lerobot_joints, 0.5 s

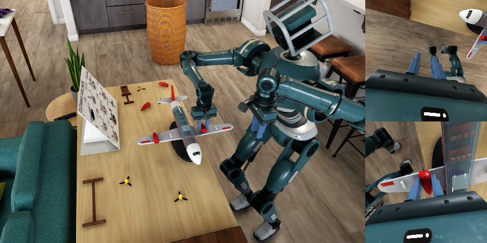R joints 81 38 -86 115 -96 92 2, 390 -115 130, -2 1 -100, 97 -26 -2, 26. L joints 135 49 -108 103 -59 100 -143, 404 230 377, 1 0 -100, -26 -96 0, 29. Torso joints 375. Base. Camera 1022 782 1069, -39 -67 -64, -87 50 1
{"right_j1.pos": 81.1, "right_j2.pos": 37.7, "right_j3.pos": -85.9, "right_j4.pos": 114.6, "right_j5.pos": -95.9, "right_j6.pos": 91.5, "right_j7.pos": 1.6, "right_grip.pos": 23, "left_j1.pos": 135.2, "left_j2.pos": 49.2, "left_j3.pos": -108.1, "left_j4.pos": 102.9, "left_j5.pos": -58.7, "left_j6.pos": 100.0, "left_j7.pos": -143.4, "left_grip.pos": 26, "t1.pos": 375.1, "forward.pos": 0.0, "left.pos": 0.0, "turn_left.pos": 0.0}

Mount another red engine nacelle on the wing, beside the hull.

{"right_j1.pos": 80.5, "right_j2.pos": 37.7, "right_j3.pos": -86.2, "right_j4.pos": 114.3, "right_j5.pos": -96.7, "right_j6.pos": 91.0, "right_j7.pos": 1.4, "right_grip.pos": 13, "left_j1.pos": 135.2, "left_j2.pos": 49.2, "left_j3.pos": -108.1, "left_j4.pos": 102.9, "left_j5.pos": -58.7, "left_j6.pos": 100.0, "left_j7.pos": -143.4, "left_grip.pos": 26, "t1.pos": 375.2, "forward.pos": 0.2, "left.pos": 0.1, "turn_left.pos": 0.0}
